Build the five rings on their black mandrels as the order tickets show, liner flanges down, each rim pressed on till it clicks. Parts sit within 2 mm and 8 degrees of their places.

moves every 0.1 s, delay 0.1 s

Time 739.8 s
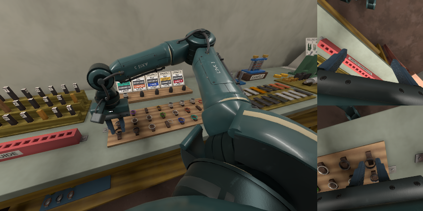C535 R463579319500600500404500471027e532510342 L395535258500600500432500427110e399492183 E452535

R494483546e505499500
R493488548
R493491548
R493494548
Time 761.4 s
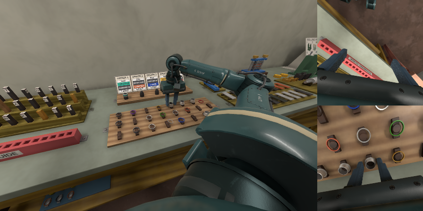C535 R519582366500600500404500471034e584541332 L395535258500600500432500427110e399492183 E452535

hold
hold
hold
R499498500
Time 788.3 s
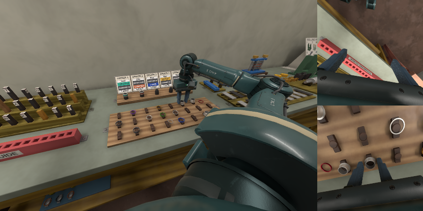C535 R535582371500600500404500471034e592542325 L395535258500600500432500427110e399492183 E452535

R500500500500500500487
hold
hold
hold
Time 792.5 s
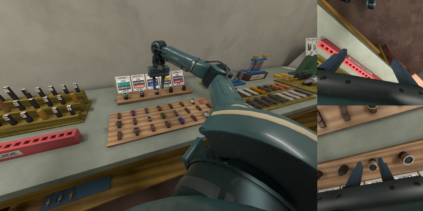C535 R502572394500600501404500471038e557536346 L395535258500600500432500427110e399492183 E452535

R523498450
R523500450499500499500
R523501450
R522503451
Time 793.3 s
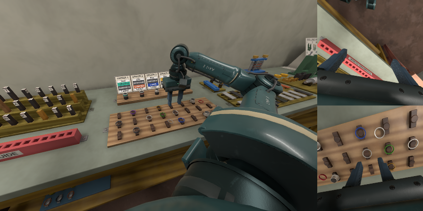C535 R522572350500600501404500471038e588541329 L395535258500600500432500427110e399492183 E452535

R516513465
R510514478
R504510489
hold
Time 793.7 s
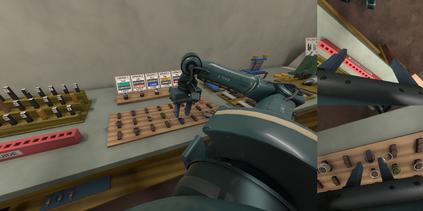C535 R527577337500600500404500471038e597544320 L395535258500600500432500427110e398492183 E452535

R500500500
hold
R500501500
R500506500
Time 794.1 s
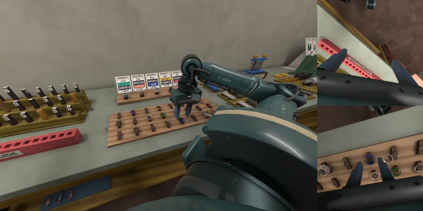C535 R527578336500600500404500471038e597544319 L395535258500600500432500427110e398492183 E452535

R501511501
R501511501
R500509500
R499506500
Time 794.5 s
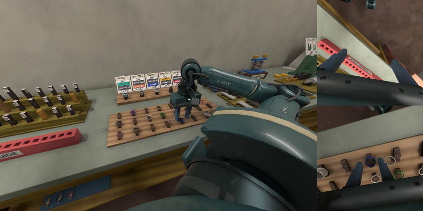C535 R528582336500600500404500471038e598544318 L395535258500600500432500427110e398492183 E452535

R499503500
R500501500
hold
R500500500500500500487
hold
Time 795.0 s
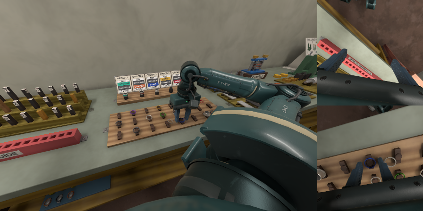C535 R527583337500600500404500471038e598544318 L395535258500600500432500427110e399492183 E452535

hold
hold
R500499501
R497490506
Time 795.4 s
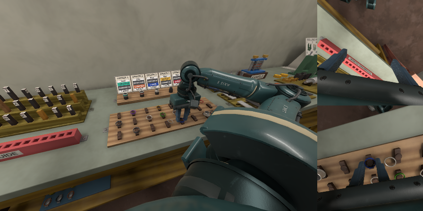C535 R527583337500600500404500471027e598544318 L395535258500600500432500427110e399492183 E452535

R494480513
R487477528
R481479541
R478484548
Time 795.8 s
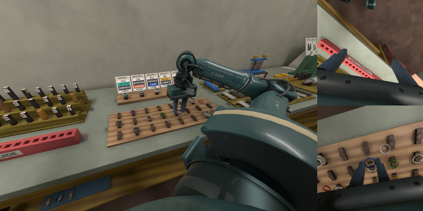C535 R524575345500600500404500471027e594543323 L395535258500600500432500427110e398492183 E452535

R477488551
R477492552
R476494552
R476497552e464492520
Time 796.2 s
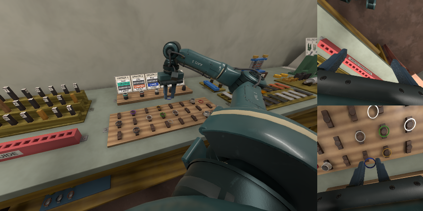C535 R515570364500600499404500471027e580539335 L395535258500600500432500427110e399492183 E452535

R476499552e461491519
R477502552e459493517
R478505551e456494515
R483508540e466496509
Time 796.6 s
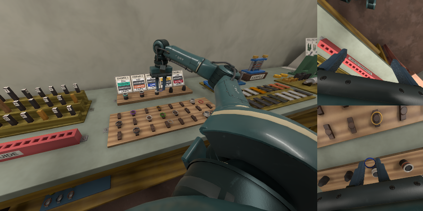C535 R504570389500600499404500471027e562536344 L395535258500600500432500427110e398493183 E452535

R488510528
R495507514
hold
R500501501
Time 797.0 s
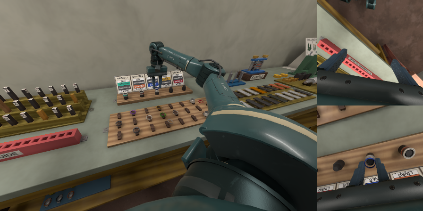C535 R500573399500600500404500471027e551535347 L395535258500600500432500427110e399493183 E452535

hold
hold
R500502500
R500505501
R500507501
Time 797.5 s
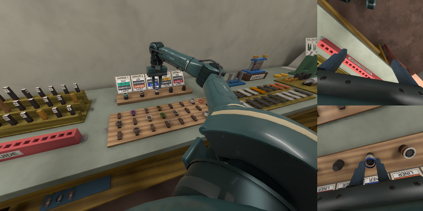C535 R500573399500600500404500471027e551535347 L395535258500600500432500427110e398493183 E452535

R500508500
R500507500
R500506500
R500504500
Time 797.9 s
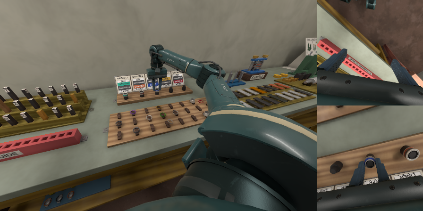C535 R500577399500600500404500471027e551536347 L395535258500600500432500427110e398493183 E452535

R500503500500500500511
hold
hold
hold
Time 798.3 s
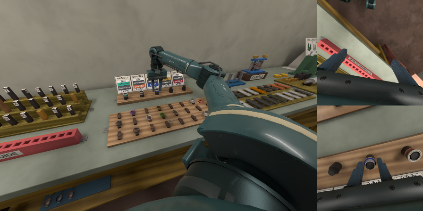C535 R500578399500600500404500471034e551537347 L395535258500600500432500427110e398493183 E452535

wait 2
R500491500
R499484498
R492483488
R485488475
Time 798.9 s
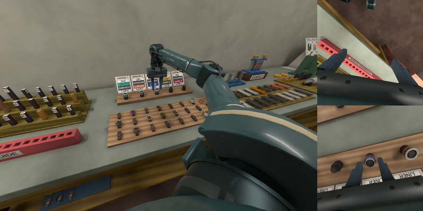C535 R499574399500600500404500471038e551536347 L395535258500600500432500427110e398493183 E452535

R479492464
R475495458
R473497456
R472499454
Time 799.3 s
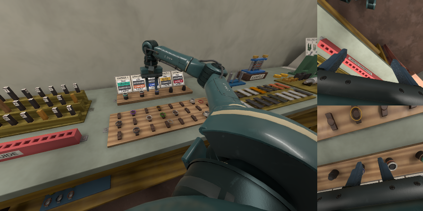C535 R491571385500600501404501471038e552535347 L395535258500600500432500427110e398493183 E452535

R473500454
R473501454e491495501
R473502455e485496502
R473502455e483497502
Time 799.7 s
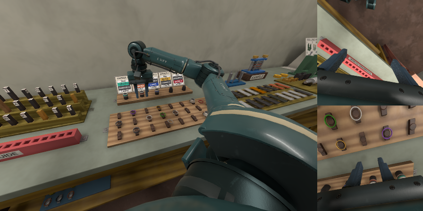C535 R479570366500600501404501471038e549535347 L395535258500600500432500427110e398492183 E452535

R473504454
R472506455
R473508456
R475510458
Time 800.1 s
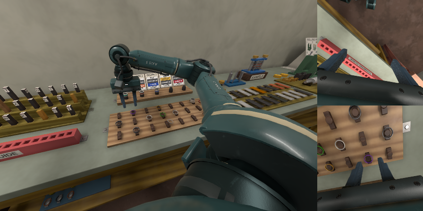C535 R467572346500600501404501471038e540533348 L395535258500600500432500427110e399492183 E452535

R481512468
R487512480
R495508491
R499503497
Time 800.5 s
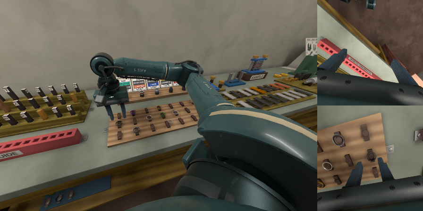C535 R459577332500600501404501471038e530535348 L395535258500600500432500427110e399492183 E452535

hold
hold
R500506500
R500511500
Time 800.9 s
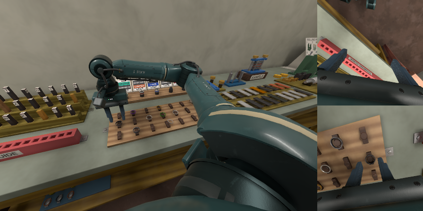C535 R458578332500600500404500471038e530535348 L395535258500600500432500427110e399492183 E452535

R500512500
R500510500
R500507500
R500504500
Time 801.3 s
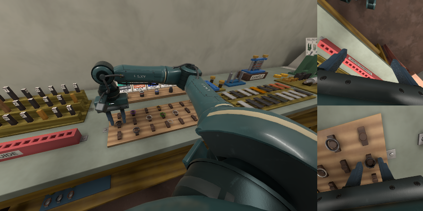C535 R458582332500600500404500471038e530537349 L395535258500600500432500427110e399492183 E452535

hold
hold
R500500500500500500487
hold
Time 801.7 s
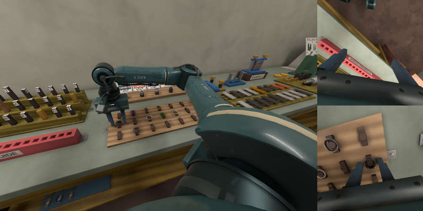C535 R458583332500600500404500471038e531537349 L395535258500600500432500427110e399492183 E452535

hold
hold
R501498501
R504490505500500500497
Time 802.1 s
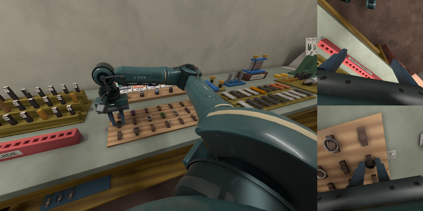C535 R458583332500600500404500471027e531537349 L395535258500600500432500427110e399492183 E452535

R508481513
R515478526
R523480539
R528484546
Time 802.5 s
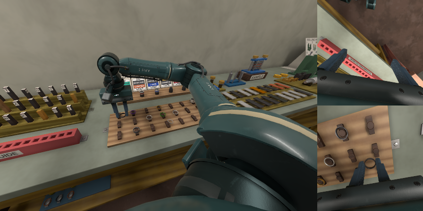C535 R463576340500600500404500471027e535535349 L395535258500600500432500427110e399492183 E452535

R528487547e527496498
R528491546e524495497
R528493548
R528496548
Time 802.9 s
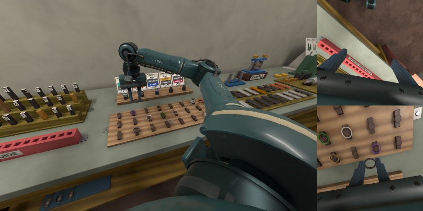C535 R476570360500600500404500471027e546534348 L395535258500600500432500427110e399492183 E452535

R528497548
R529499548
R529500548
R529502548
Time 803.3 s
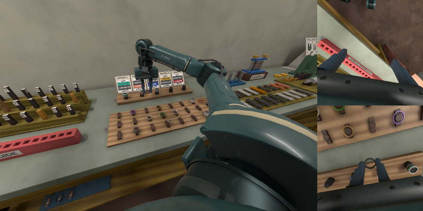C535 R488569381500600500404500471027e552534347 L395534258500600500432500427110e399492183 E452535

R527505545
R521508535
R514509524
R506506512
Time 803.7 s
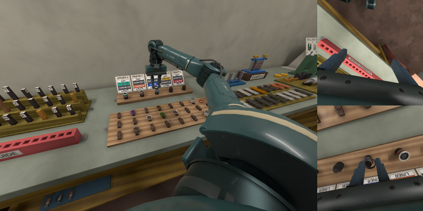C535 R498571396500600499404500471027e551535347 L395534258500600500432500427110e399492183 E452535

R501503504
hold
hold
hold
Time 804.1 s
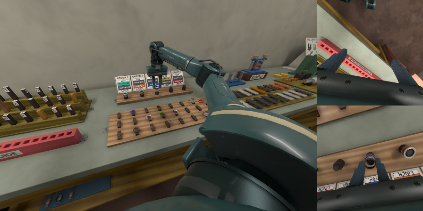C535 R500573399500600500404500471027e551535347 L395534258500600500432500427110e399492183 E452535

hold
R500502500
R499505500
R499508500
R500508500
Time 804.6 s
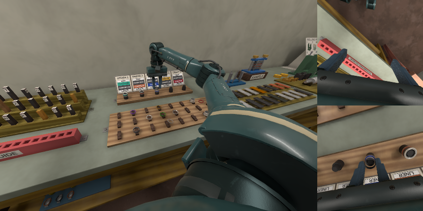C535 R500574399500600500404500471027e551536347 L395534258500600500432500427110e399492183 E452535

R500506500
R500504500500500500511
R500502500
hold
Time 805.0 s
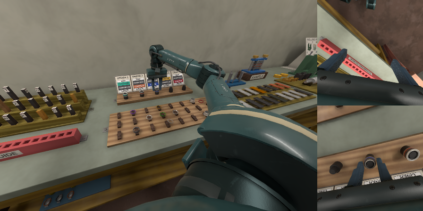C535 R499576399500600500404500471037e551536347 L395534258500600500432500427110e399492183 E452535

hold
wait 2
R500494500
R500488498
R498486487
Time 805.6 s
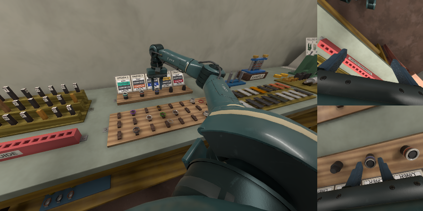C535 R500576399500600500404500471038e551536347 L395534258500600500432500427110e399492183 E452535

R496487473
R494491459
R493495449e522498494
R492498445
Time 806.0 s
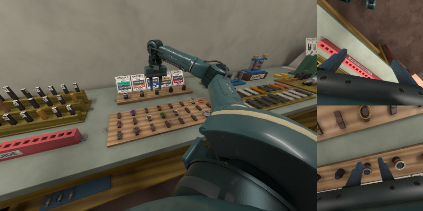C535 R497570386500600501404501471038e556536346 L395534258500600500432500427110e399492183 E452535

R492500445
R492503444
R492506445
R492509445
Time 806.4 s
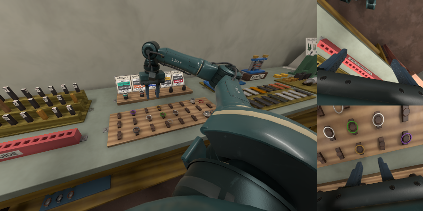C535 R494571363500600501404501471038e563536344 L395535258500600500432500427110e399492183 E452535

R492511448
R494514460
R496515474
R497510487
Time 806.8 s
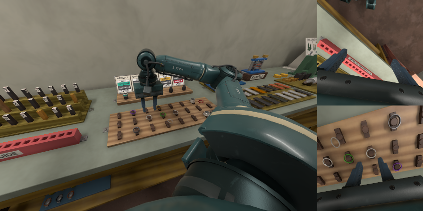C535 R491576344500600501404501471038e564537343 L395535258500600500432500427110e399492183 E452535

hold
hold
R500500500
R500502500
R500507500
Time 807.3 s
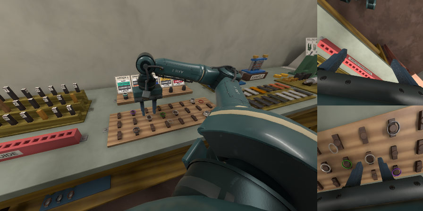C535 R491577341500600500404500471038e564538344 L395534258500600500432500427110e399492183 E452535

R500511500
R500512500
R500510500
R500506500
